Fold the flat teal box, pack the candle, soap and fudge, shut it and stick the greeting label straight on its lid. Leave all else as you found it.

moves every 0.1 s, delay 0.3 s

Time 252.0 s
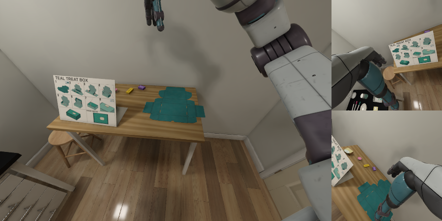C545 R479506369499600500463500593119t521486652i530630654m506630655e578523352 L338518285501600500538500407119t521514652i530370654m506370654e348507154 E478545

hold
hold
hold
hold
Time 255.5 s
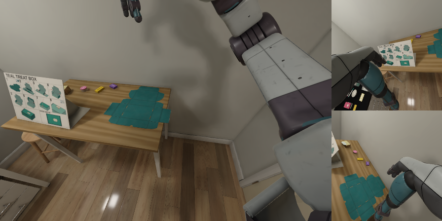C545 R475505369499600500460500592119t521486652i530630654m506630655e574523354 L336518280500600500541500409119t521514652i530370654m506370654e350507150 E476546

B499473509
B498476508
B499479507
B499482505
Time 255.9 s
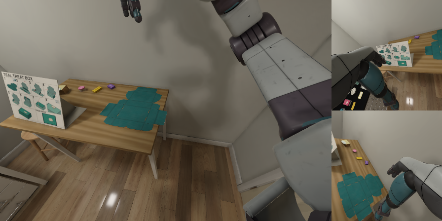C545 R475505369499600500460500592119t521486652i530630654m506630655e574523354 L336518280500600500541500409119t521514652i530370654m506370654e350507150 E476546

B499485505
B499488504
B500491503
B500494501
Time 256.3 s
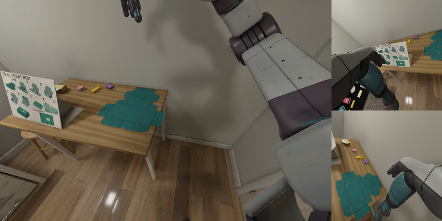C545 R475505369499600500460500592119t521486652i530630654m506630655e574523354 L336518280500600500541500409119t521514652i530370654m506370654e350507150 E476546

hold
hold
hold
R498514500500502500500t500501501i500499501m500498500e511498498 L505510510500502500500t500499500i500501500m500502500
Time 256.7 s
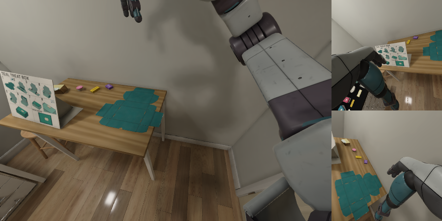C545 R475505369499600500460500592119t521486652i530630654m506630655e574523354 L336518280500600500541500409119t521514652i530370654m506370654e350507150 E476546

R498530502500504500500t500505501i500495501m500495500e523493495 L513520522500504500500t500495501i500505501m500505500
R499547505500507500500t500508501i500492501m500492500e532493493 L522532536500507500500t500492501i500508501m500508500
R499556506500508500500t500511501i500491500m500490500e533492492 L526536543500508500500t500490501i500509501m500510500
R498562505500508501500t500512501i500495499m500489500e525497493 L527540546501509500500t500494500i500510500m500511500
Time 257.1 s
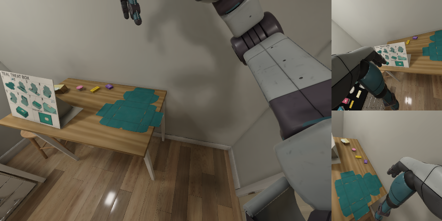C545 R475513369500600500463500593116t521489652i530624655m506627654e578522354 L340523286501600500537500407116t522510653i530374654m506373654e351504152 E476546

R497563505500509501500i500497498m500495500e516510497 L526542546501509500500t500495500i500504500m500505500
R496563504501509501500i500501499m500496500 L525542546501509499500t500496500i500503500m500504500
R496562504501509500500t500495498i500499499 L525542546501509499500t500496501m500501500
R496562504500508500500t500498499 L526541546502509499500t500491501i500505500m500504500
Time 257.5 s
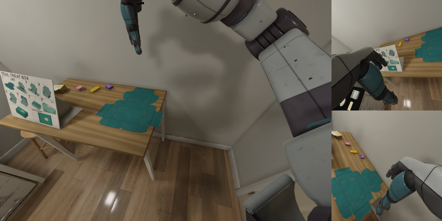C545 R474534371500600500474500596093t522503655i530616655m506616654e587521351 L349537301500600500527500404097t522502653i530385655m506384654e351492162 E476546

R497562505500508500500t500501500i500499500e499527501 L527541546502509500500t500499500i500501500m500501500
R497562504500508500500t500508501i500496501m500497500e498526501 L527541546502509500500t500497500i500501500m500501500
R497561504501509500500t500499500i500499500m500499500e497527501 L527540546502509500500t500503499i500498500m500499500
R496563504500509500500t500499500m500501500e495531501 L526542546501509499500
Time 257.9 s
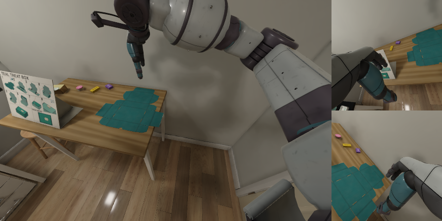C545 R472559373500600501485499599093t522501653i530615654m506615654e588533352 L359553320500600500515500401087t522495654i530388655m506387654e352483181 E476546

R496560504500509501500e494529500 L525540547501509499500
R496562504500508500500i500501500m500501500e493529499 L526541546501509500500
R497562504501508500500e492529499 L526541546502509500500
R497560504501508500500e491529498 L527539547502509500500
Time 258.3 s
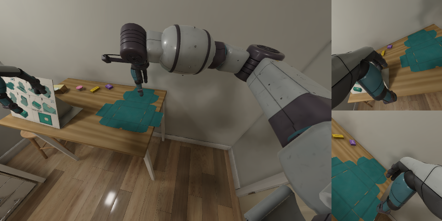C545 R471584374500600501498499600091t521502654i530614654m506614654e585544353 L370569338501600500502500400091t522498653i530386655m506386654e353480205 E476546

R497562503501508500500e491532497 L526542545501508500500
R497561503501506500500e492530496 L526540547502509500500
R498560502500504500500e494529495 L526541547502509500500
R499552501500502501500e497525495 L526542546501509500500
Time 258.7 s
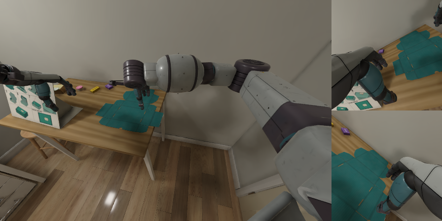C545 R470608376501600501509499600092t521502654i530614655m506614654e582556352 L381586357500600500490500400092t522498653i530386655m506386654e356484229 E476546

R500539500e499519495 L526539547501509500500
R501523499e500510497 L526540546502509500500
L524541545502508500500
R500500500e501499500 L520544536502507500500e507556533
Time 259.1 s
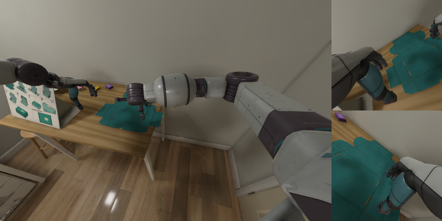C545 R469630377500600501513499599092t521502654i530614655m506614654e580566350 L392603375500600500478500403092t522498653i530386655m506386654e360497251 E476546

R500500500 L515546527501505500500e500566520
L508546517502503500500e497564510
L502541509e498550505
L499531502e498533501
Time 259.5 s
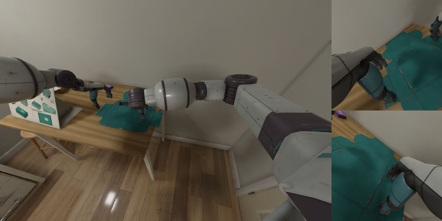C545 R469632377500600502513498599092t521502654i530614655m506614654e580567350 L401623390501600500468500405092t522498653i530386655m506386654e363519265 E476546

L499516500
hold
L500499500500500500500
hold
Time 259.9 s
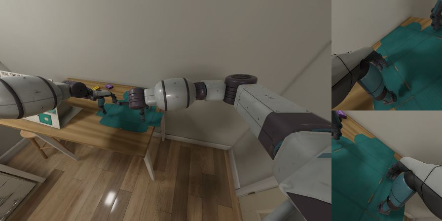C545 R469632377500600502513498599092t521502654i530614655m506614654e580567350 L401633391501600501467502406092t522498653i530386655m506386654e363534266 E476546

hold
R502507500 L501507499
R505514499500501499500 L503513498e500510500
R506517499 L503517498e500514500
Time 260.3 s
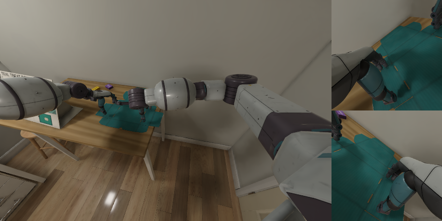C545 R469632377500600502513498599092t521502654i530614655m506614654e580567350 L401633392501600501467502406092t522498653i530386655m506386654e363534267 E476546

R503515500 L502514499e500513500
R502512500 L501511500e500511499
R501513499 L501513499
Rt500500499 L500514500
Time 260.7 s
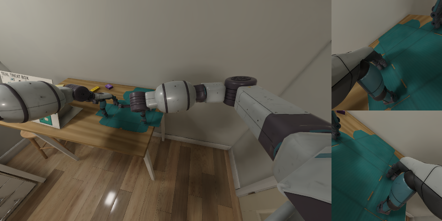C545 R471637377501600502514498599092t521501654i530614655m506614654e581569349 L402638391501600501467502406092t522499653i530386655m506386654e363538267 E476546

R500513500
R500513500 Lt501499501
hold
hold
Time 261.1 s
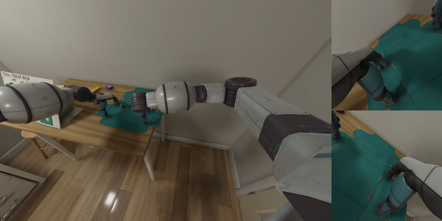C545 R470638378500600501514499599092t522502653i530614655m506615654e580570350 L402638392500600501467501405093t521499653i530386655m505386654e363540268 E476546

R500508501500498499500t499500501m499499501 L499509497501499499500
R500504502500496499500 L498506493501497499500t502498501m501499502
R501503504501493500500m500498502 L497505487501494499500m501499501
R502504506501490500500 L497506480501491499500t503501500i500499500
R502504507500488500500t498502500m501501501 L497506476501488499500t502499500i500502500m500503500
